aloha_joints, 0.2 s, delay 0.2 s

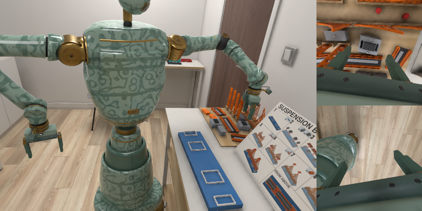R joints -5 101 -58 137 41 -47 85, 152 -398 790, 0 0 -100, 0 -100 0, 110. L joints 60 101 -81 95 114 -73 74, 294 610 884, 0 0 -100, 86 -51 0, 82. Torso joints 326. Base. Camera 965 -249 1376, -81 38 -44, 40 92 5
[1.050, 1.761, -1.418, 1.665, 1.998, -1.269, 1.289, 0.75, -0.096, 1.759, -1.016, 2.400, 0.721, -0.817, 1.484, 1.00, 0.326, 0.000, 0.000, 0.000]

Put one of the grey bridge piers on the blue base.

[0.988, 1.672, -1.497, 1.585, 1.931, -1.095, 1.232, 0.75, -0.096, 1.759, -1.016, 2.400, 0.721, -0.817, 1.484, 1.00, 0.326, 0.000, 0.000, 0.000]
